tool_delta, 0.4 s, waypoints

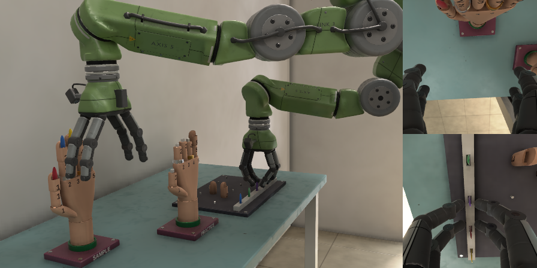R 155 340 1207, 0 100 0, -88 0 47, 14, tips 18 -15 147, 18 15 147, -18 15 147, -18 -15 146. L -174 178 782, 1 100 0, 54 0 84, 126, tips 18 74 147, 18 -74 147, -18 -74 147, -18 74 147. Base. Camera 1185, -1 16 99, 100 3 0

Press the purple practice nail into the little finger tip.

R500500500500500500486t500508500i500492500m500492500r500507500 L500500500 B500500500
